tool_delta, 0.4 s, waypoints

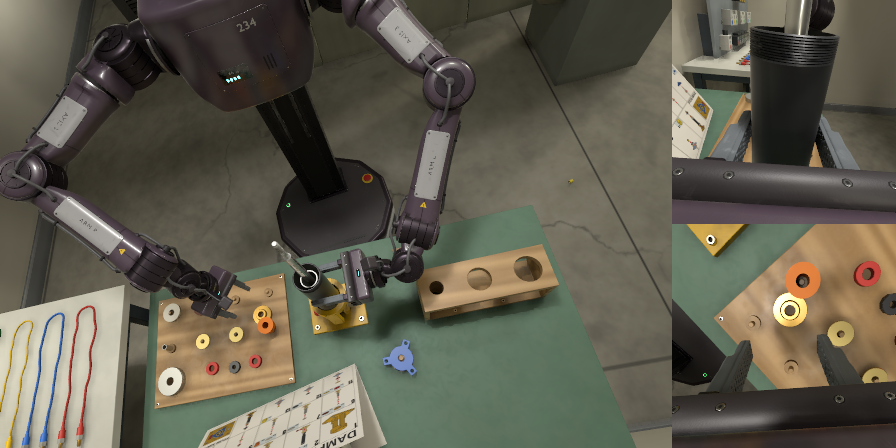R -451 914 220, 17 98 -2, -42 5 -90, 65. L -221 815 219, -98 10 -16, -16 0 99, 60. Base. Camera 1745, -19 89 40, 98 21 0

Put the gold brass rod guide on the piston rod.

R504503523495459516500 L500500500500500500490 B500500500
